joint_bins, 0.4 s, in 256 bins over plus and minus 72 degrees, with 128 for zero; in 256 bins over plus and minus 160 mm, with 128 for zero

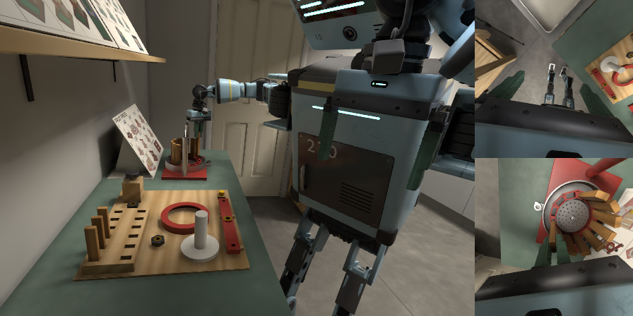R joints 104 134 -94 98 -89 84 -121, 54 -718 171, 1 0 -100, 100 -9 1, 11. L joints 116 36 -67 108 108 -114 78, 402 159 384, 0 0 -100, 0 -100 0, 110. Torso joints 479. Base. Camera 760 266 494, -67 -66 -34, -72 69 8

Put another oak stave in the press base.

129 126 121 126 127 123 128 0 128 128 128 128 128 128 128 255 128 128 128 128
